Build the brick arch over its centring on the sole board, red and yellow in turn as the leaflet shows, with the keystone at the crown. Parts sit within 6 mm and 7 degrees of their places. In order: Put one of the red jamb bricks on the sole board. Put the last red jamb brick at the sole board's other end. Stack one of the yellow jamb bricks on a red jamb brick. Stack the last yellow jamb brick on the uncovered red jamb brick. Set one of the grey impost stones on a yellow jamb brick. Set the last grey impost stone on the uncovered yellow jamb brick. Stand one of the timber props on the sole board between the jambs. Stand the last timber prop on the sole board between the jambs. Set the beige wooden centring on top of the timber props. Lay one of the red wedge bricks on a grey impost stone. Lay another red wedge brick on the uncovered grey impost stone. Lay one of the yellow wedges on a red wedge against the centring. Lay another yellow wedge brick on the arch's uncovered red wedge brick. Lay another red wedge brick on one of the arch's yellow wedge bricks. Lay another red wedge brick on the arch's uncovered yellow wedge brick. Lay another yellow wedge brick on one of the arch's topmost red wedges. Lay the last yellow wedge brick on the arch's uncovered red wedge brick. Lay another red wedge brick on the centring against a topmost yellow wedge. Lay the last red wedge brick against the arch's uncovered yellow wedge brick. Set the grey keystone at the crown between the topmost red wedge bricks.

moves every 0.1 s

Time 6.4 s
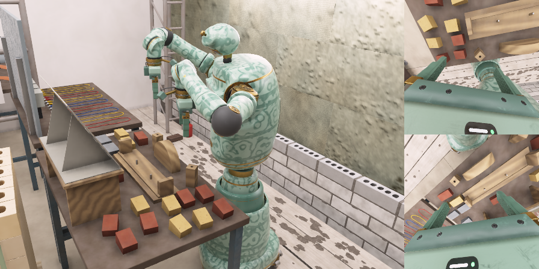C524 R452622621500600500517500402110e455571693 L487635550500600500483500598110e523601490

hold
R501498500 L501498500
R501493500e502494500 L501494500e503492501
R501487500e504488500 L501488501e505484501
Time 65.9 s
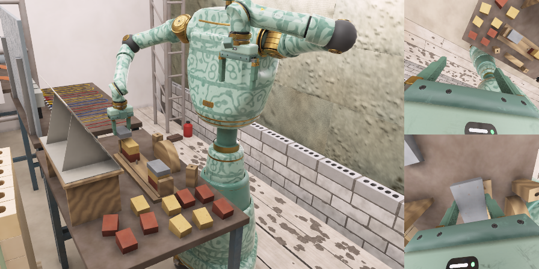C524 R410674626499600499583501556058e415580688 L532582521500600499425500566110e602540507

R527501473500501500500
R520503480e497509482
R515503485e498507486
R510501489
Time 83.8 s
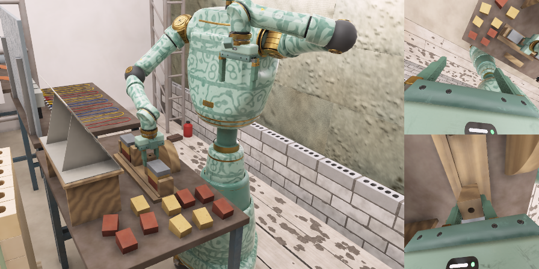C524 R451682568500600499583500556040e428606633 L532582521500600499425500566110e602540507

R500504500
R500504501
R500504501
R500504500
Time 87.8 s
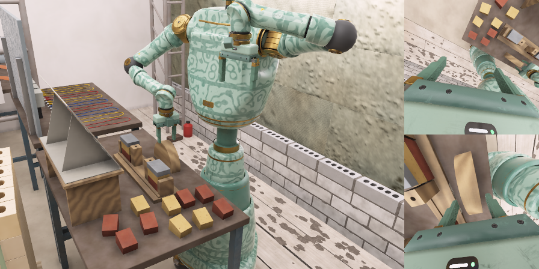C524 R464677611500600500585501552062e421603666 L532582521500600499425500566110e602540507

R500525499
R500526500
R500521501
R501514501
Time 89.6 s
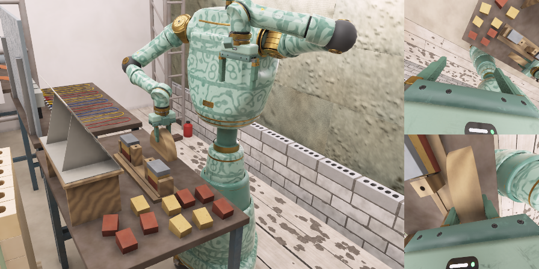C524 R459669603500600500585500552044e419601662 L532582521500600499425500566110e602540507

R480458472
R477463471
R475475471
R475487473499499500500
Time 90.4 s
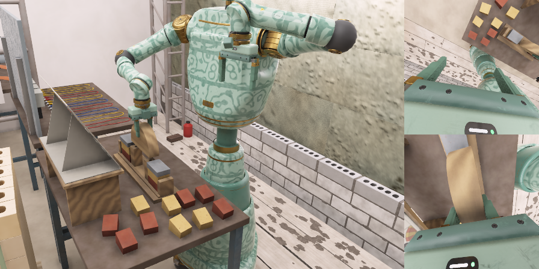C524 R442657585500600500584500554044e414592651 L532582521500600499425500566110e602540507

R496500496
R497500498
R498499498500499500500
R498499499
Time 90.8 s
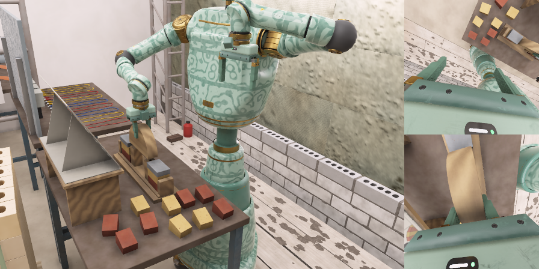C524 R441658584500600500583500555044e414592650 L532582521500600499425500566110e602540507

hold
R500499500
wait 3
R501500500
R501502500499500500500
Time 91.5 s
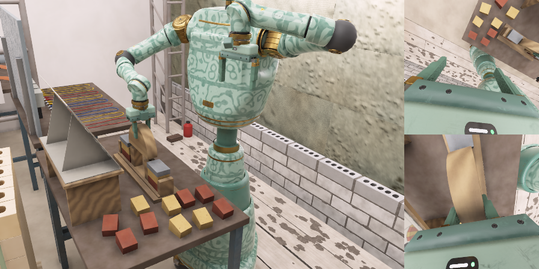C524 R441658583500600500583500555044e414592650 L532582521500600499425500566110e602540507

R500504500
R500504501
R501504501
R501503500
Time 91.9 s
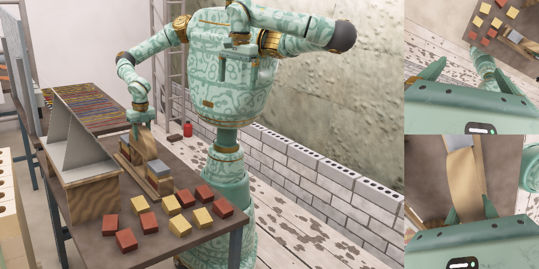C524 R441660584500600499583501555044e415594650 L532582521500600499425500566110e602540507

R500503500
R500503500
R500503500
R501503501500501500515
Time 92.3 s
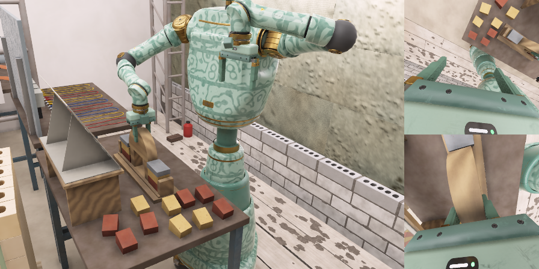C524 R441662583500600499583501555044e415595650 L532582521500600499425500566110e602540507

hold
R500501501500500500500
hold
R500500500
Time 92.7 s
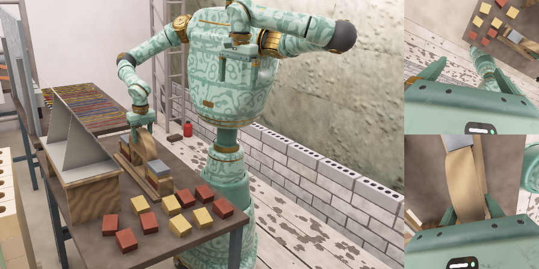C524 R441663583500600499584501555059e416595650 L532582521500600499425500566110e602540507

hold
hold
R500488501 L501508494500504500500
R500476501 L501518487500509500500
R500466500 L501527480500514500500
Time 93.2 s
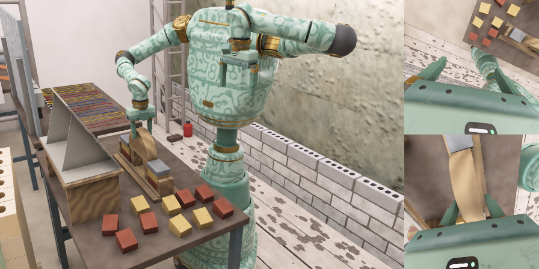C524 R441656584500600499584501555059e414592651 L532587518500600500431500573110e603543507

R499463502 L501534475500517500460
R494471512 L501537472500519500460
R488484524 L501537472500519501462
R484497533 L501534476499517501500
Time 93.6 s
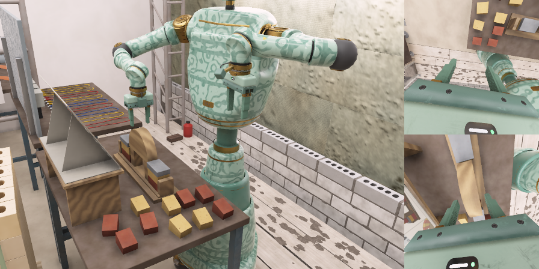C524 R438646590500600498584501555059e410585656 L532604506500600501454499589068e604553507

R483506537501500500500 L501528480499515501500
R482513539 L501520485499511500500
R480518540 L501513489499507500500
R480521541501500499500 L500507494
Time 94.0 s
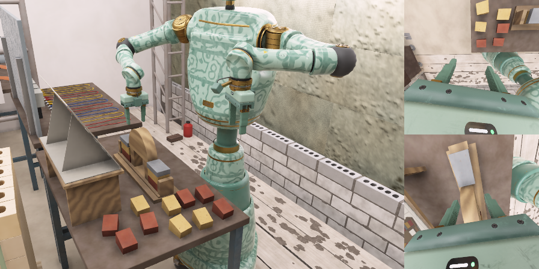C524 R430652607500600499584501555059e411582674 L533612500500600500467500594068e605557507

R481522540 L500504497500502500500
R484521534
R487517527
R492512518
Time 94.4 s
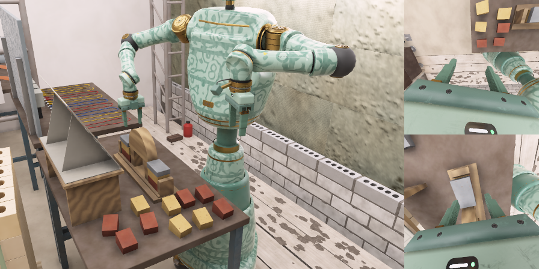C524 R424660621500600500584500555059e414579687 L533612499500600500468500595068e604558506

R495508512
R497504507
R498502504
hold
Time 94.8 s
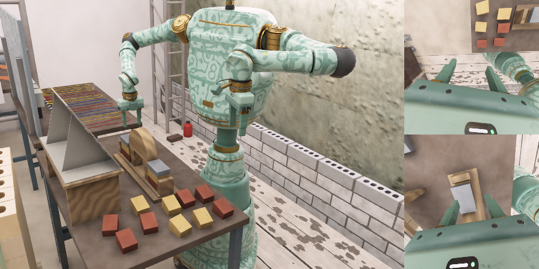C524 R422662624500600500584500555059e415578689 L532612499500600500468500595068e604558506

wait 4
L501499501
hold
hold
hold
B500500498
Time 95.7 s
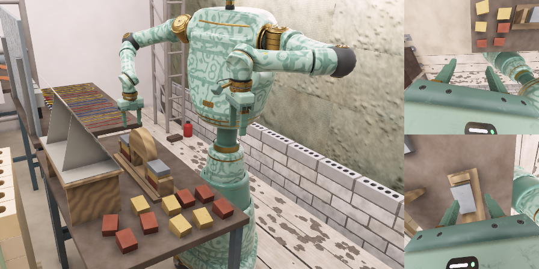C524 R422662624500600500584500555059e415578689 L533612499500600500468500595068e605558507

B500502492
B500504483
B500505473
B500507464
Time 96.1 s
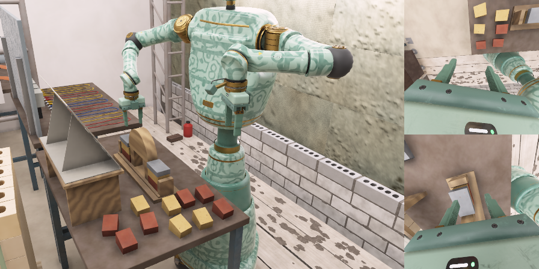C524 R424662628500600500586500551059e419578694 L528612499500600500473500596068e600558502

B500509456
B500511448
B500512440
B501514434
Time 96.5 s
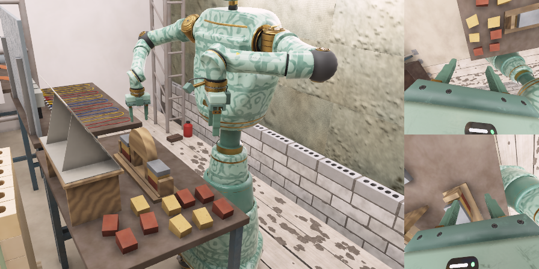C524 R429662642500600500593500537059e434578708 L512612498500600500488500599068e583558491

B501515429
B501515424
B501516421
B501516419
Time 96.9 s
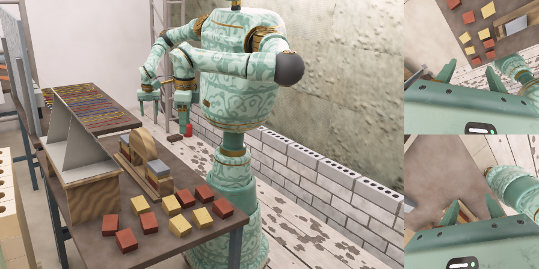C524 R439662660500600500599500515059e460578723 L488612501500600500510500599068e557558478

L500500500500500501500 B500517418
B500517418
B501516419
B501516422
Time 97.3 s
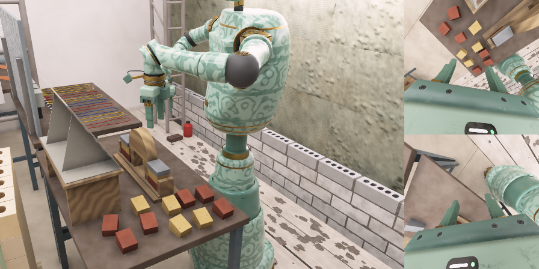C524 R456662677500600500600500491059e491578734 L465612511500600500534500594068e525558472

B501515426
B501514430
B500513435
B500512443
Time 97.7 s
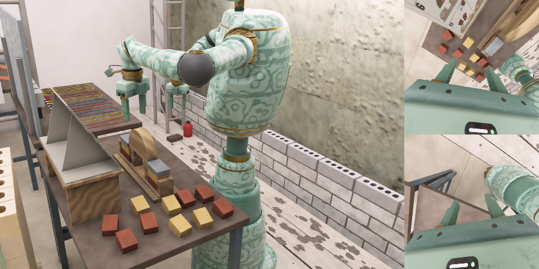C524 R473662688500600500595500470059e519578736 L446612524500600500554500584068e498558473

B500510451
B500508458
B500507467
B500505476
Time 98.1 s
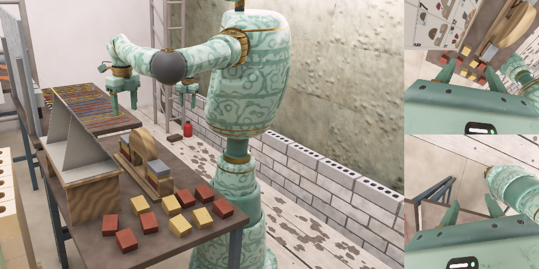C524 R485662693500600500591500458059e537578734 L437612534500600500564500577068e481558476

B500503485
hold
hold
L501501499
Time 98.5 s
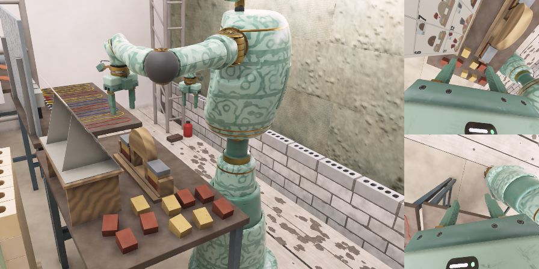C524 R487662694500600500590500455059e540578734 L435612536500600500566500575068e478558477

L505507492500502500500
L509514482501505500500
L513522473502507501500
L515528467502508501500
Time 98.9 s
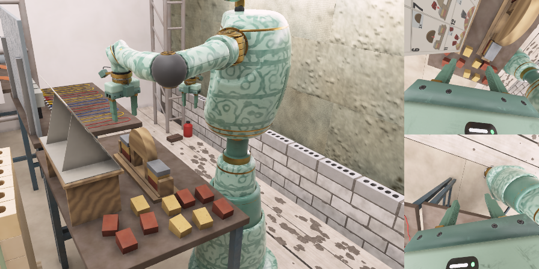C524 R487662694500600500590500455059e540578734 L438618529500600502570499571068e485559473

L516532464502509501500
L514533464502510501500
L511535464502511501500
L508537466502511501500
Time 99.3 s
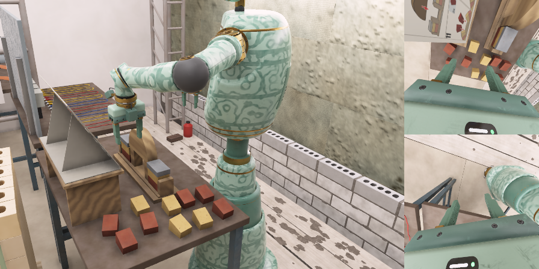C524 R487662694500600500590500455059e540578734 L444633513499600505580498560068e498560466

L504540467502512501500
L499541469502512502500
L492542472502512502500
L487544475502512502500
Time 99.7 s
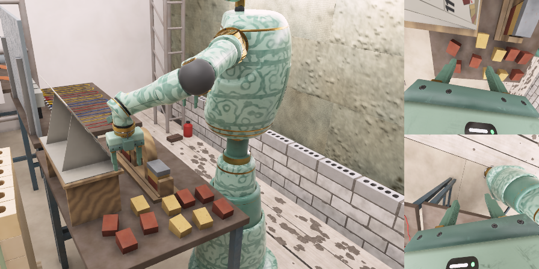C524 R487662694500600500590500455059e540578734 L443651500499600508590497544068e500562466

L483544479502512502500
L481545482502512503500
L478545485502512503500
L477544487501512503500e471526519
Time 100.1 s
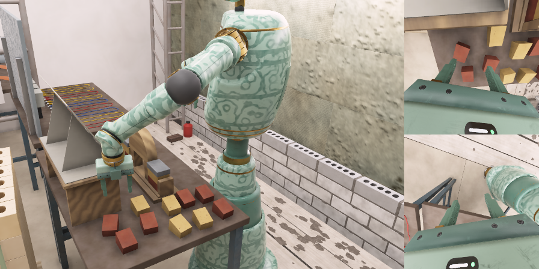C524 R487662694500600500590500455059e540578734 L435671491499599512596498527068e491571471

L480540491501510503500
L483535494501507502500
L490526499501504501500
L495517502
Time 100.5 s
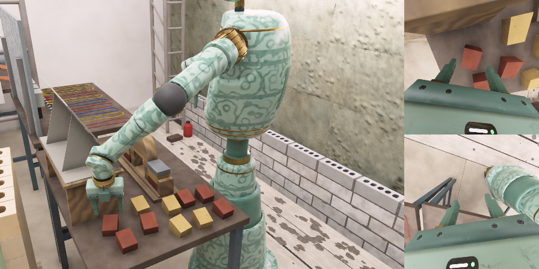C524 R487662694500600500590500455059e540578734 L429686488499599514599499515068e482582479

L498509503
L499505502
L499503501
L500503501
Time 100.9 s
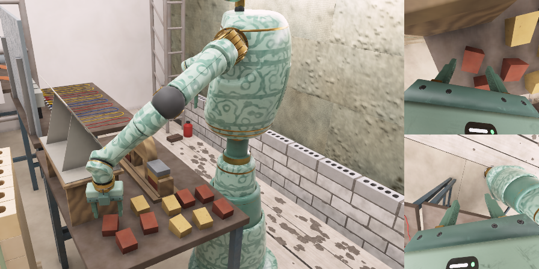C524 R487662694500600500590500455059e540578734 L428689489498599514599500515068e481584481

hold
hold
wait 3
L499499501
hold
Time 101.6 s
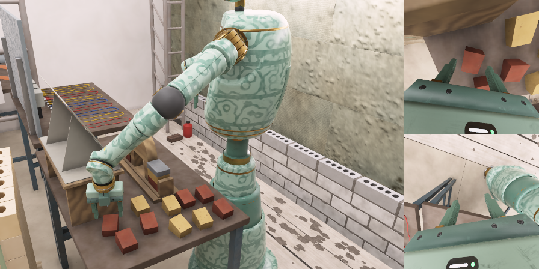C524 R487662694500600500590500455059e540578734 L428690489498599514599500515068e481585481

hold
hold
L501512501499500500500
L501525503499501500500
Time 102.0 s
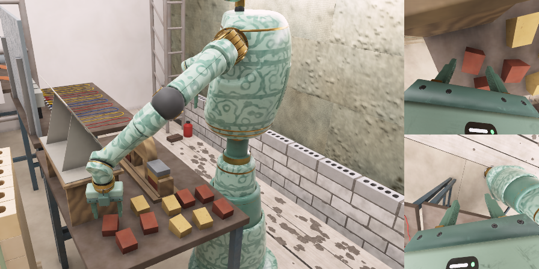C524 R487662694500600500590500455059e540578734 L428691489498599514599500515068e481586482

L501528504
L500523503
L500515502
L500509501499500500475
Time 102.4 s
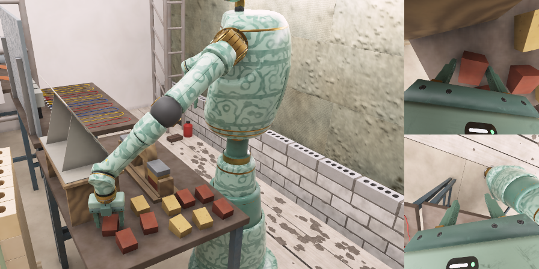C524 R487662694500600500590500455059e540578734 L428701491498599514599500514068e479594489

hold
L500502500
hold
hold
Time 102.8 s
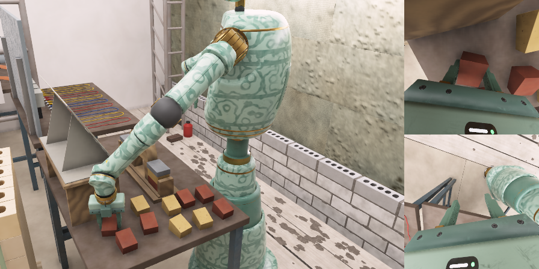C524 R487662694500600500590500455059e540578734 L428702491499599513599500514050e478595490

L501490498500500500493
L501478496501500500500
L501463494e507468476
L503452495e511461472
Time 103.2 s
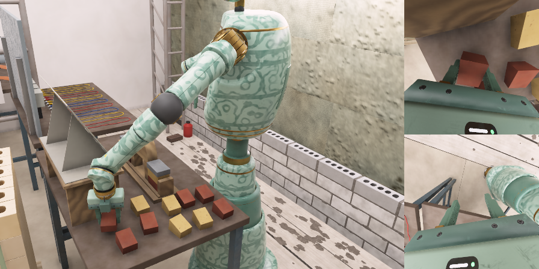C524 R487662694500600500590500455059e540578734 L428694489498599513599500514050e480588484

L512449500500498500500e518459470
L522452506500496499500
L529456513501495499500
L533460520501495499500
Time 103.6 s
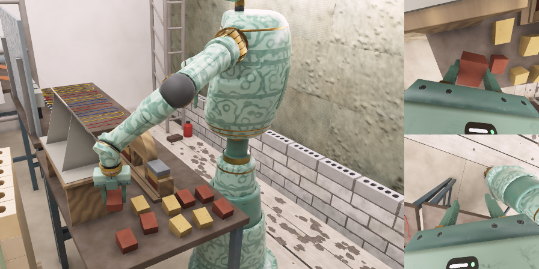C524 R487662694500600500590500455059e540578734 L436674491497599513598500519050e490571471

L532463526501494499500
L529465531501493500500
L522468538500494500500
L514470544500494499500
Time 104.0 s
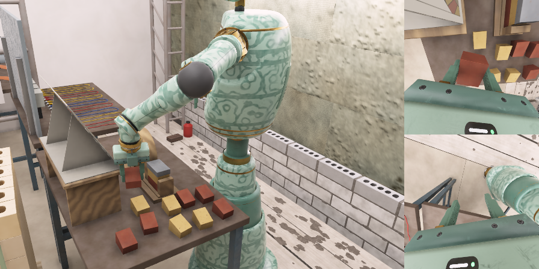C524 R487662694500600500590500455059e540578734 L448659504496599513596501528050e501563466

L504473548501494499500
L497477550501494499500
L491481550500495500500
L488483550500495500500
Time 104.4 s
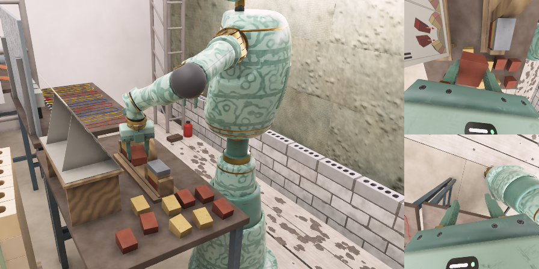C524 R487662694500600500590500455059e540578734 L448650525495599512593500537050e494565468

L486485550501495500500
L484486551501496500500e460509524
L482488550500496500500e458506528
L481490550500496500500
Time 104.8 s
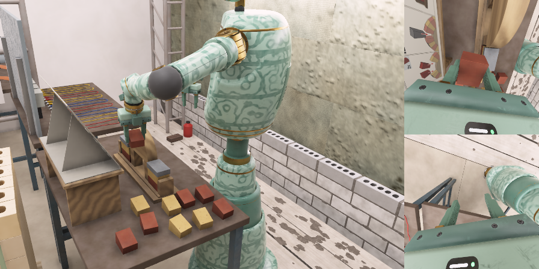C524 R487662694500600500590500456059e540578734 L441644547494599512590500543050e477569479

L482492549501497500500
L481492549501497500500
L480493549500496501500
L480495550500496501500
